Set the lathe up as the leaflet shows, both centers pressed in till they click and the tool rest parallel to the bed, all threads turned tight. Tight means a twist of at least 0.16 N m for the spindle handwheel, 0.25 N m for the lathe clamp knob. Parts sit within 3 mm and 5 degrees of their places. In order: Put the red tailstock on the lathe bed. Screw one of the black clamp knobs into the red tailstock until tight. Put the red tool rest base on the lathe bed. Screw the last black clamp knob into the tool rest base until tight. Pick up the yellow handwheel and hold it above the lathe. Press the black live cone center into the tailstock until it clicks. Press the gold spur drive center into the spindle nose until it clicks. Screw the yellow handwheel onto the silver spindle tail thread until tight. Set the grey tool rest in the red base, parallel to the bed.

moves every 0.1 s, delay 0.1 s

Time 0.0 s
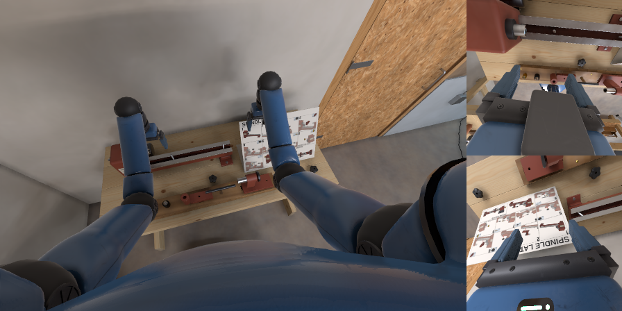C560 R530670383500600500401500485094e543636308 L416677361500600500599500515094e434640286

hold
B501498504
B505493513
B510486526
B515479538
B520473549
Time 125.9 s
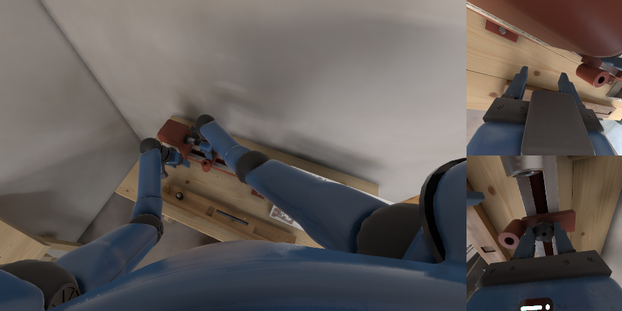C560 R473710373500600500544500590039e515623311 L438714359528595516596474487064e438647272

hold
hold
hold
R500500500500504500516
hold
hold
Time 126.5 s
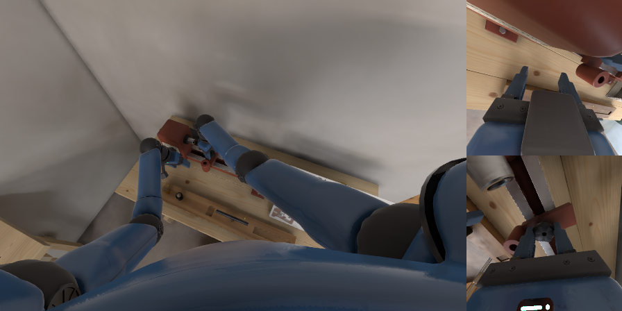C560 R473710373500600500559500581040e514623311 L438714359528595516596474487064e438647272

hold
hold
hold
R500496500
R500491500
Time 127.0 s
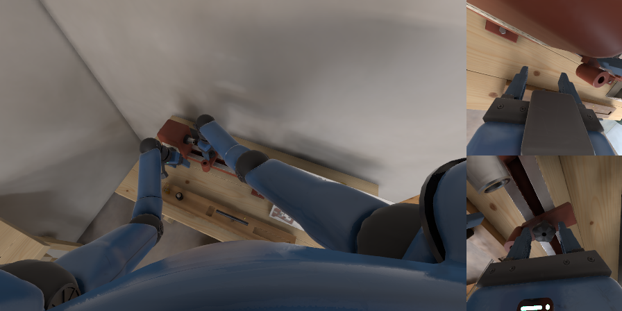C560 R473710373500600500561500579055e514623311 L438714359528595516596474487064e438647272

R504487502
R511483504500499500500
R521482507501498500500
R533484510501498500500
R543489512500497500500
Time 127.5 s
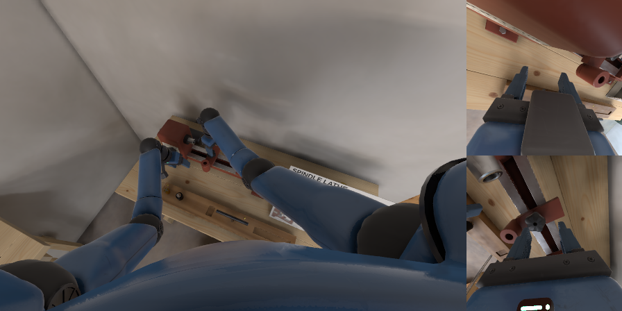C560 R480702376500600501559499580055e519628308 L438714359528595516596474487064e439647272

R548493512500496500500
R551495510501496499500
R552495507501497499500
R553494504500497499500
R553494501501496499500
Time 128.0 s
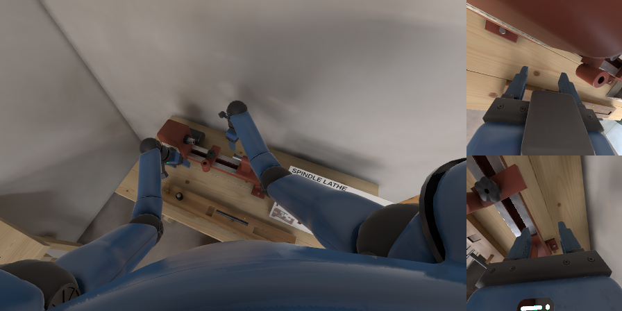C560 R507699381500600502554498584055e533636305 L438714359528595516596474487064e438647272

R553494498501496499500
R553493495500497499500
R552492492500497499500
R551492489501496499500
R550492485501496498500
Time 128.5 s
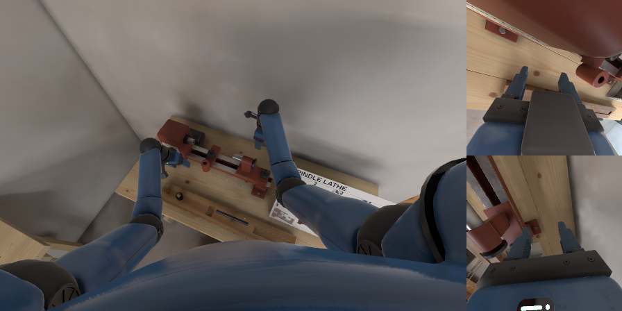C560 R536695379501600503548497588055e545642299 L438714359528595516596474487064e438647272

R549491482500496498500
R548491480500497499500
R547492479500497499500
R546497482
R545503487499500499500
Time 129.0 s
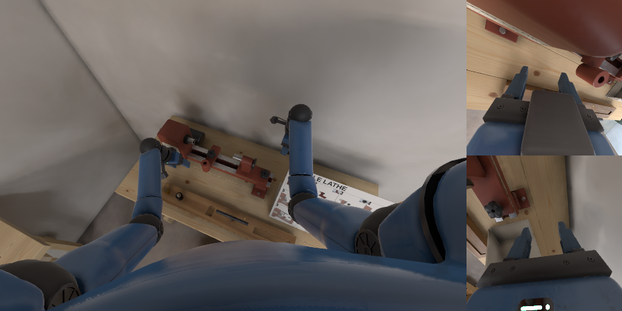C560 R563690369502600504542495591055e554647289 L438714359528595516596474487064e438647272

R545510492499502499500
R546517498499504499500
R547521500499505500500
R548522498499506500500
R548522495500506500500
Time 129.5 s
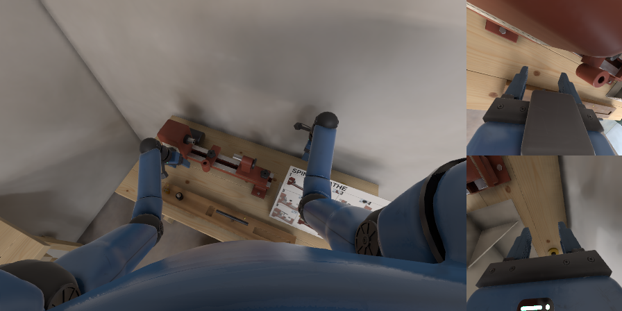C560 R588698366503600502548497588055e562647288 L438714359528595516596474487064e438647272

R547522492500506500500
R546522489500506500500
R545522485500506500500
R544522482499506500500
R543521480499506500500
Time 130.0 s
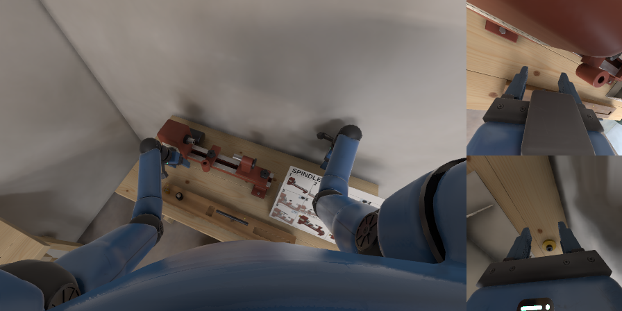C560 R614711360502600501557498582055e572644290 L438714359528595516596474487064e438647272

R542521476500506501500
R540521473500506501500
R536519473500506500500
R532516474500505500500
R524513478500504500500
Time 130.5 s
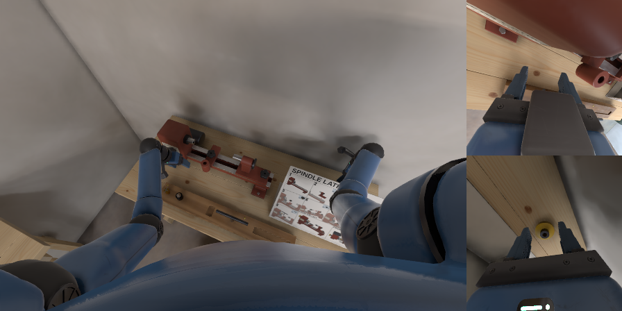C560 R636722346500600500566500575055e583641289 L438714359528595516596474487064e438647272

R516509485500503500500
R509505491
hold
R500500499
hold
hold
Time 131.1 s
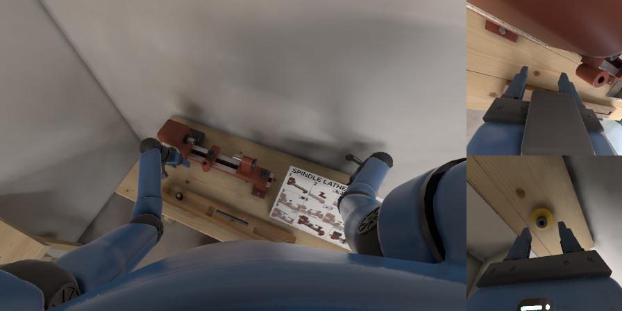C560 R642726340500600500569500573055e588640288 L438714359528595516596474487064e438647272

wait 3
R497505499500501500500
R495511498
R496515499
R499517500
R500518500
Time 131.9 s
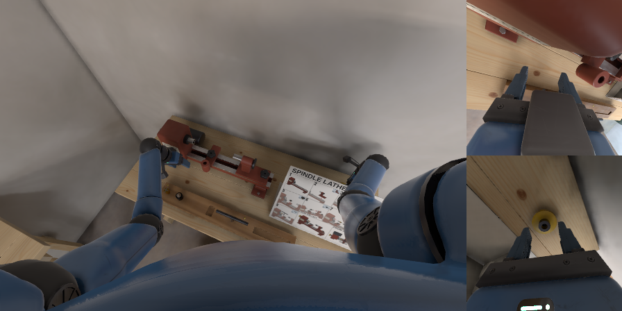C560 R641730340500600500569500572055e588639289 L438714359528595516596474487064e438647272

R500516500
R500509500
hold
hold
hold
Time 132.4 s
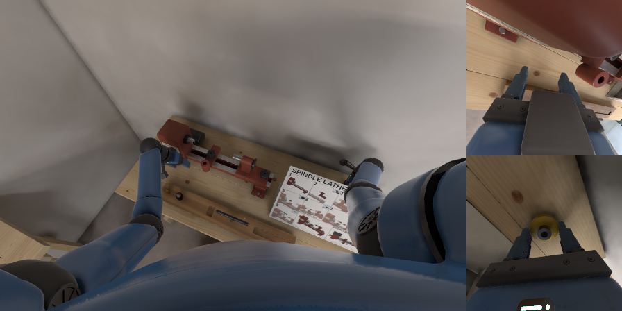C560 R640737340500600500569500572055e592635292 L438714359528595516596474487064e438647272

R500500500500500500460 L500499500500500500514
R501500500500500500460
R501500500500500500460
L500500500
R499500500500500500460
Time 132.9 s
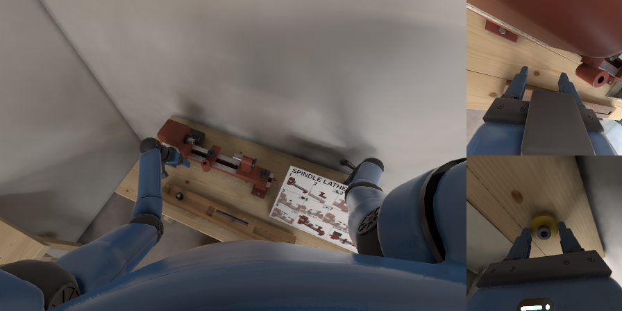C560 R641737340500600500569500572050e593635293 L438714359528595516596474487064e438647272

R499501499500500500465
hold
hold
R500500500 L501499499500500499500
R500497500 L504496497500500497500
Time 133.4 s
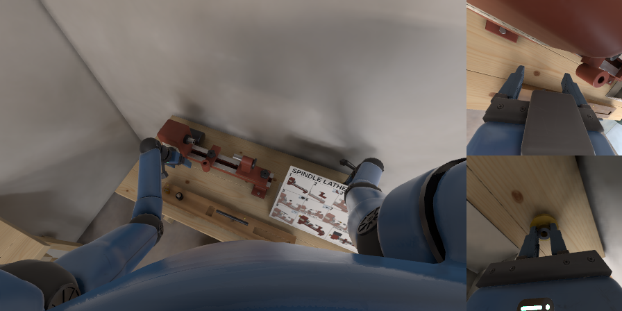C560 R641737340500600500569500572025e592635292 L438714359528595516596474487078e438647273

R499492502 L507491495499500495500
R495486507502498501500 L513484490498500491500
R488482512504496502500 L519477485497500487500
R477480519506494503500 L523472481497501485500
R468480526509492505500 L526470479497503483500
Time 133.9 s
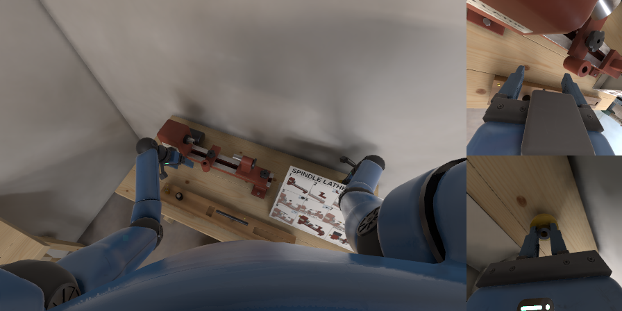C560 R638732343498600503567499574025e588639289 L444707355541590514591461488078e438648269

R462480529511489507500 L528476479497504482500
R458480530512488507500 L528482481496504482500
R455479529512487507500 L528489484496504481500
R454478526512486507500 L527493487497503481500
R455476522512486507500 L526494487497502482500
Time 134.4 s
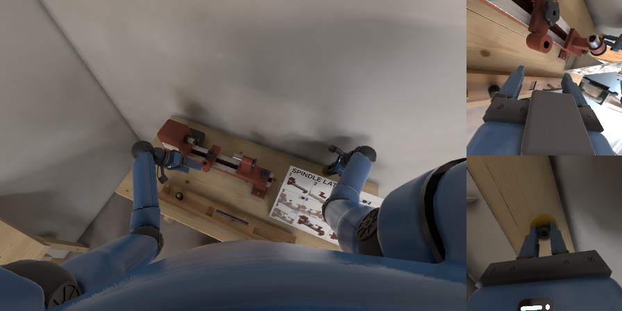C560 R617721358485597521552490585025e577645285 L459696345568573505573433486078e439650264

R455475518511487506500 L524493487497502482500
R454473515511487506500 L522491488497501481500
R454472512512486506500 L520490489497501481500
R455472508512485506500 L518488490497500482500
R455472506511485506500 L517487491497500482500
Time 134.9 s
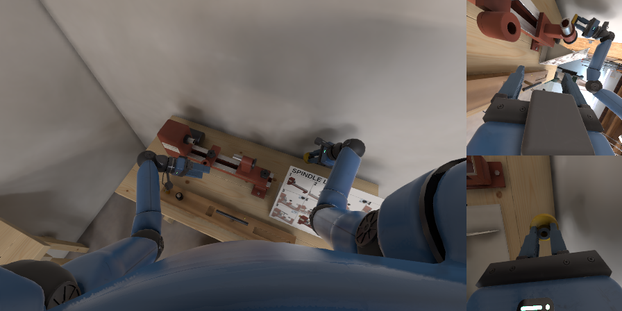C560 R592706367467588534530475592025e569649280 L472692338589545500544411488078e439651263

R456471503511486506500 L514486492497499482500
R457470500511486506500 L511485492498499482500
R457470496511485506500 L509485493498498481500
R457470493511485505500 L507485494497497481500
R458470491511485505500 L504484495497497482500
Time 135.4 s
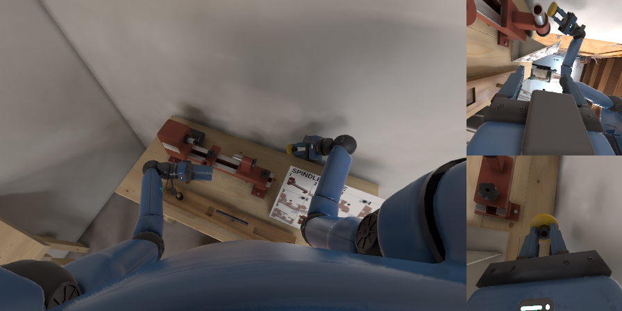C560 R567691368448576540508458590025e562652273 L480684334599512500511401493078e440651261

R460469488510485505500 L502484496498497483500
R461469486510485505500 L500486497498497484500
R461471484511485505500 L498488498498497486500
R462475483511485505500 L498491498499497490500
R462480482510484505500 L498494499499498494500
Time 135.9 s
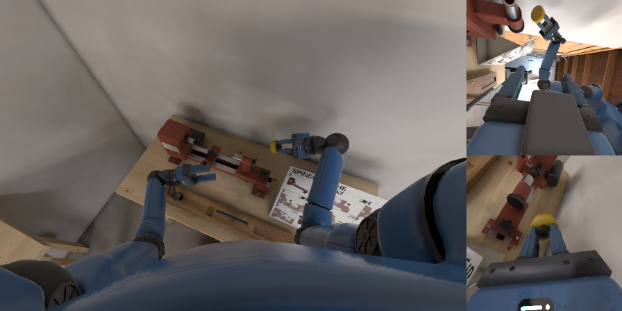C560 R545674361432563537488440579025e557653266 L480676332598481506481402498078e440651259

R460488483509484505500 L499497499499499497500
R459495485508484506500
R459500486507484507500
R459504485507484507500
R460505483508484507500
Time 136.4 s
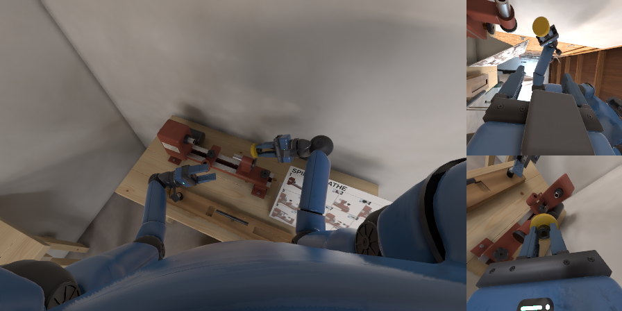C560 R523669352416550523473426562025e554654262 L480674332596475508475403498078e441652259

R460504480508485507500 L500500500
R460503478508485508500
R461503476507485509500
R465504477506487509500
R470503479506489508500
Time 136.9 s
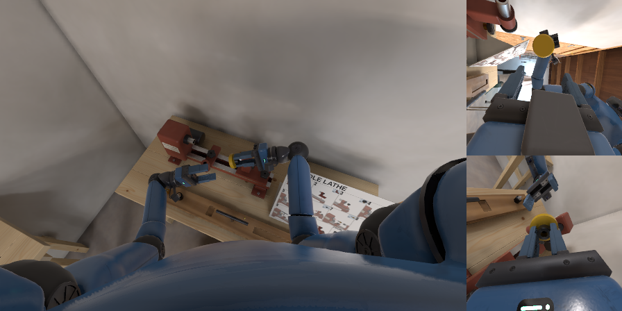C560 R501671341406535503470414541025e553654260 L480675332596475508475403498078e441652259

R479502483505492506500
R487501489506494504500
R494500495519493503500
R499500499534490503500
R501500500541489503500
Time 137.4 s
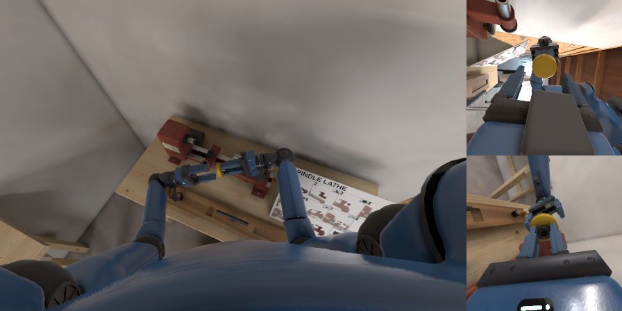C560 R490672333404526493473406519025e552654258 L480675332596475508475403498078e441652259

R501500500542489503500
R500499500543489503500
R500499500543489503500
R500500499542489503500
R500500499542488503500
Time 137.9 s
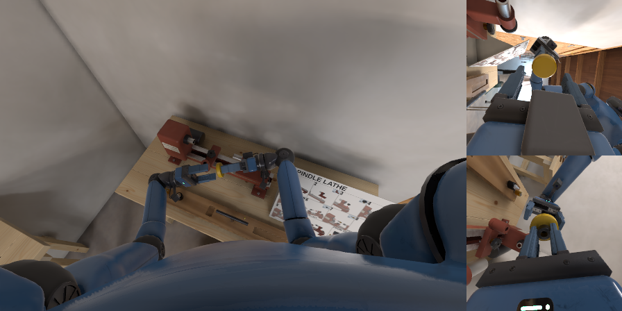C560 R490672333404526493483421441025e552654258 L480675332596475508475403498078e441652259

R500499500543488503500
R500499500540490503500
R500500500524494502500
R500500500508498501500
hold
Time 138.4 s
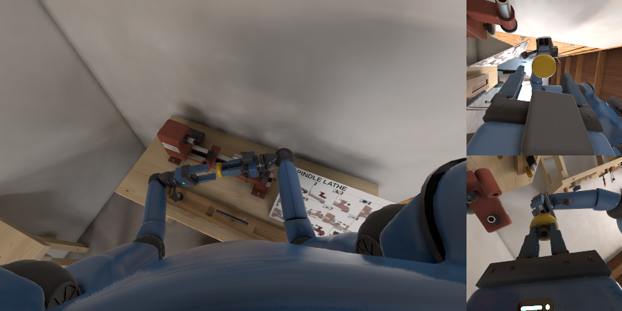C560 R490672333404526493501477403025e552654258 L480675332596475508475403498078e441652259

R500499500500500500500
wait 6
L501500499
hold
L500500500
hold
